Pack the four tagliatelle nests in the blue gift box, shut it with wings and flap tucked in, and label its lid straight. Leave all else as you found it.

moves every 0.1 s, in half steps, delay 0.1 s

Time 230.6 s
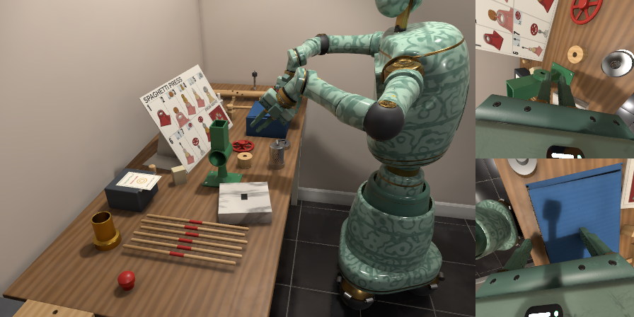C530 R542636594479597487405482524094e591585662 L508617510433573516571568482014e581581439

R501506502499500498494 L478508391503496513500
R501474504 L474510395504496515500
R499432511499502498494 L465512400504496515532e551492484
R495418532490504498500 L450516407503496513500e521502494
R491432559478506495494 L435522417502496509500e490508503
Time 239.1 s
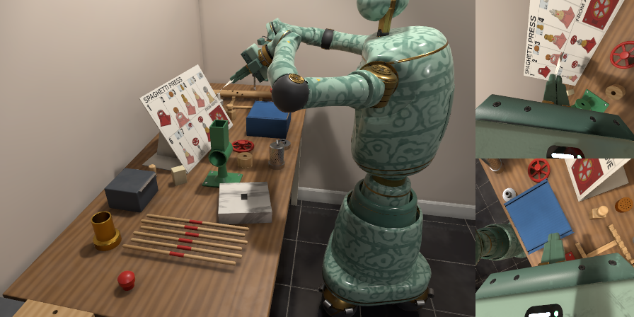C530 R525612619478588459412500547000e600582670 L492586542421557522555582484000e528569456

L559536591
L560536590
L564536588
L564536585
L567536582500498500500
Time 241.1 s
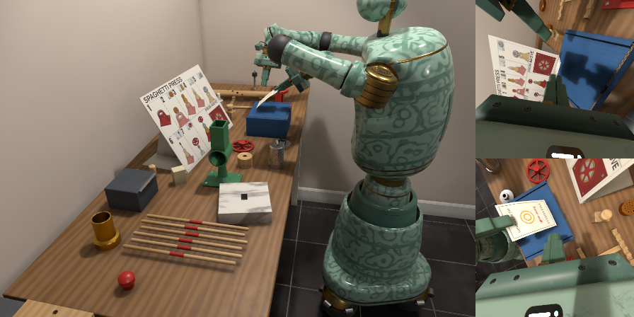C530 R522618615479588458412501547000e597584668 L533618596421558520556582486000e530560535

L515536496e506520513
R502500493 L523540494e508526519
R492520462 L522542495
R483544431 L516544495500498500500
R479550417 L512534496
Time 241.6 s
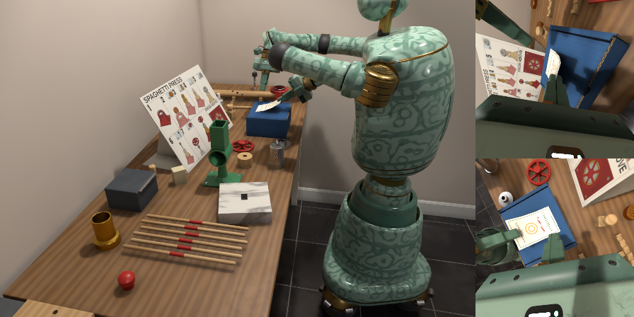C530 R521620612479588458411500546000e595586666 L537628595421557520556582486000e531567539

R484550423 L510524497500500500500
R489542452 L506514498
R495532481
R500528497
R502526499
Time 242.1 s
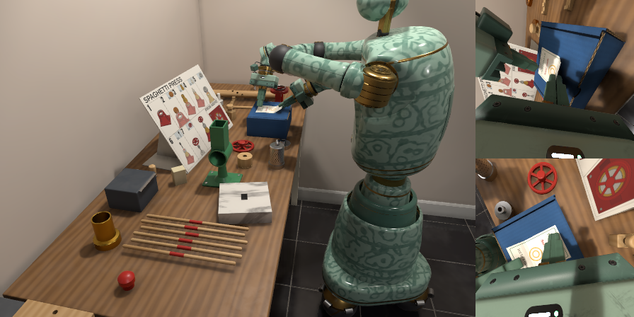C530 R517633597479588458411501546000e588593658 L538634595420557519556582486000e533570542

R502516499
R502506499501500502500
hold
hold
R503506500
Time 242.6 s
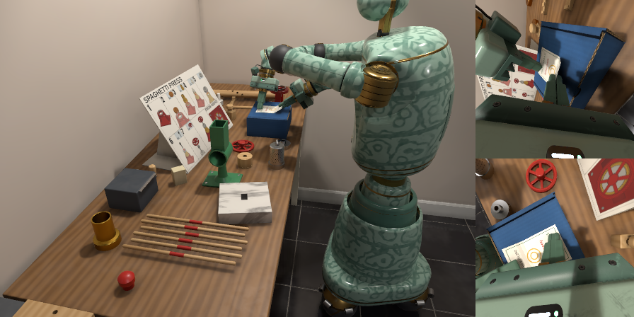C530 R517635597478588459411500547000e588595658 L538634595420557519556582486000e533570542

R503506500499500498500 L502498499500500500513
L502496499
L504494499500500497500
L519486495497500487500
L534474488493500475500
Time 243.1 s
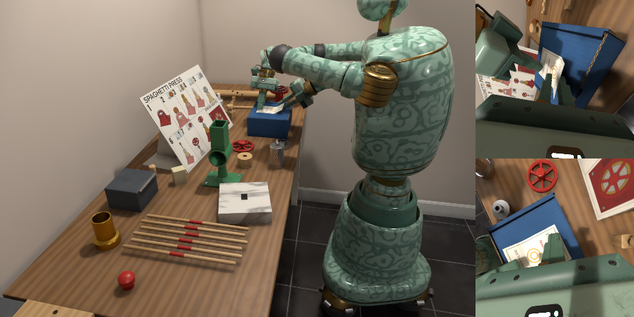C530 R517635597478588458411500546000e589595658 L539633594421559519557581486013e532569542

L528466472493500475500
R501502502 L513466456496500480540
R504494499 L492464437499498486540e466476433
R512486498 L475464425502496490533
R523486494 L461466423509494485500
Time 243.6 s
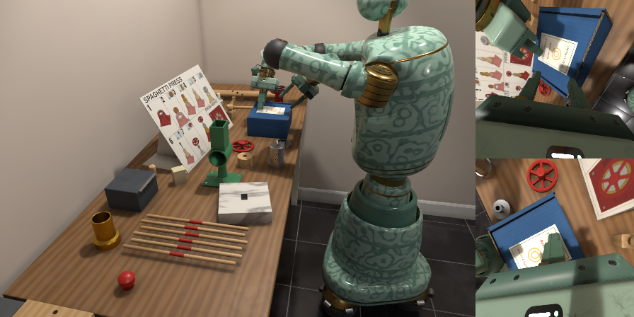C530 R518634596478588458411500547000e589595659 L542624583434573517571568484060e527563531

R529496492 L453470427514490476500
R521508494 L449472431516486472500e461530354
R510516497 L446472433514486473500e476538357
R504512499 L447472435514488473500
R503502500 L452474438514488476500
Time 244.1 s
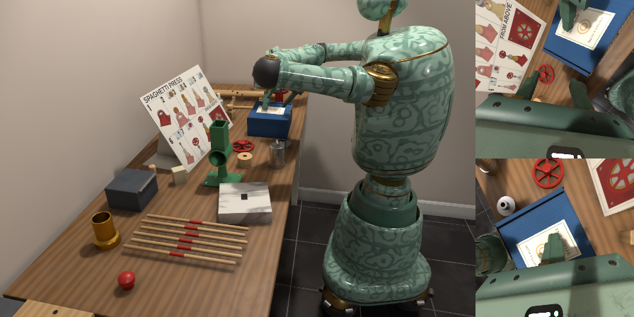C530 R522635595478588458412500547000e591595661 L530616565450584521586552499060e518567496

R506492498 L470484460509492485500
R510484497 L489494486
R522486498
R531496493 L503498500500500500500
R524508491
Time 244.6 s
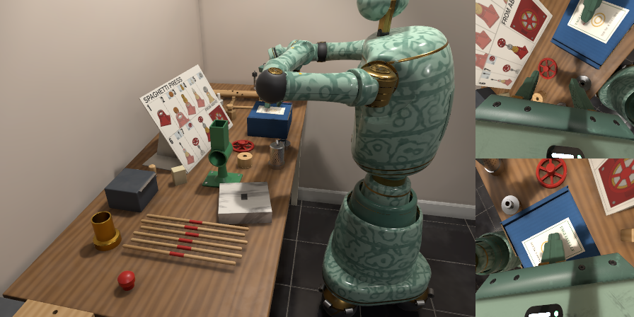C530 R525633595478588458411500547000e592594662 L524613558457587524590544505060e519571478

R510516497
R503514500
R503504500
R504492499 L500500500
R509482498
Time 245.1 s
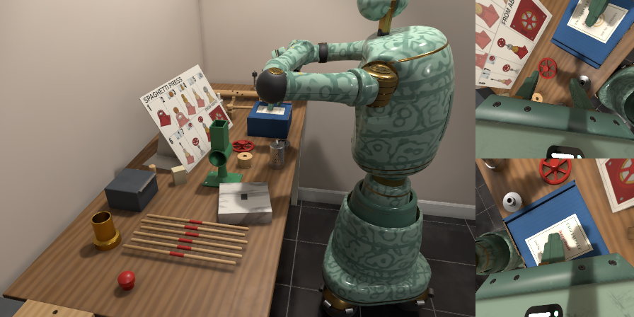C530 R528636594478588458412500547000e594595663 L525613558457587524590543505060e519571478

R519484495
R528496493
R522510495
R510516497
R503512497
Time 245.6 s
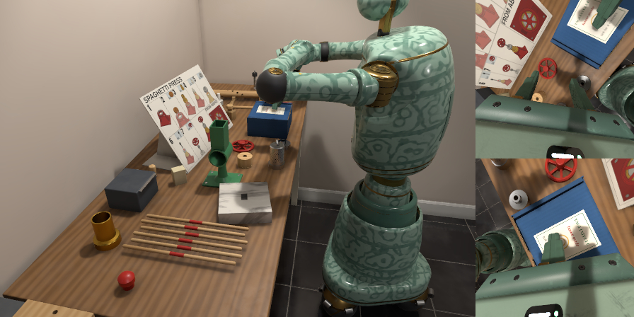C530 R533635593478588458412500547000e596594665 L524613558457587524590543505060e519571478

R502502499
R504490499
R509482498
R521486494
R529496492
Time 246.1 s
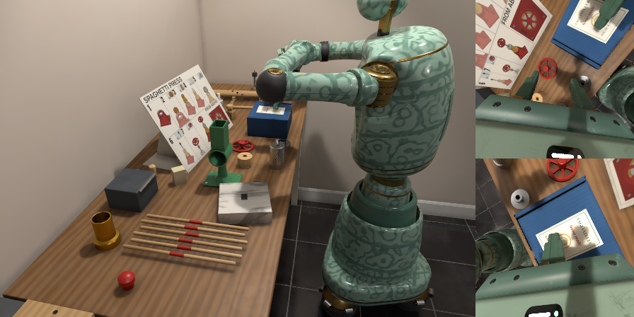C530 R534634593479588458411500546000e596594665 L524613558457587524590543505060e519571478

R522508495
R510516497
R503512497
R500498500
R503462503
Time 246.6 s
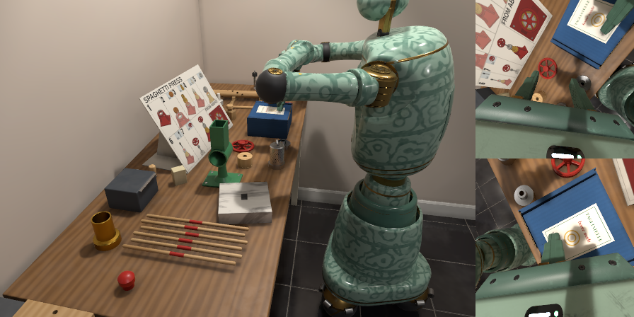C530 R538636591478588458412500547000e598595667 L524613558457587524590543505060e519571478

R503428510500500500540
R507418531500500500540
R512428552500500500540
R517442569500500500520
R519448574
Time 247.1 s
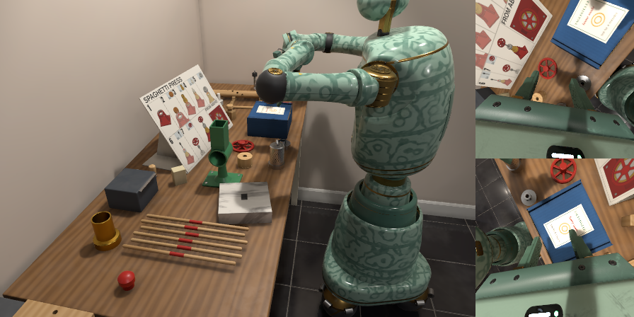C530 R540619600478588458411500547060e601586670 L524613558457587524590543505060e519571478

R520454572
R516460564
R511474542
R505486522
R502494509
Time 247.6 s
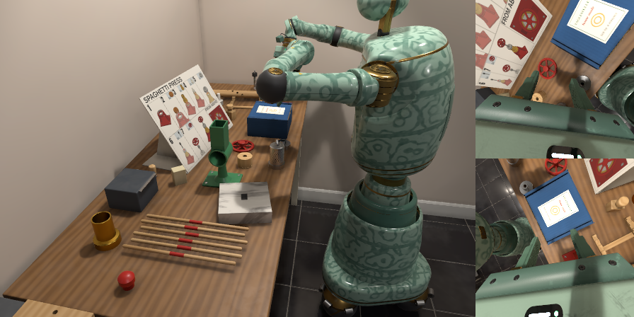C530 R544609615478588458411500546060e612580677 L524613558457587524590543505060e519571478

hold
hold
hold
hold
hold
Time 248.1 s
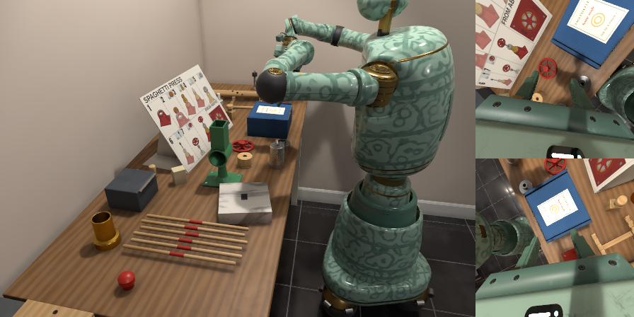C530 R544609616478588458411500546060e613580677 L524613558457587524590543505060e519571478

hold
hold
hold
hold
hold
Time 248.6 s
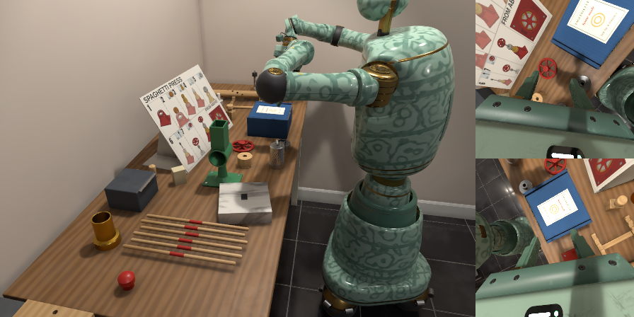C530 R544609616478588458411500546060e613580677 L524613558457587524590543505060e519571478

done
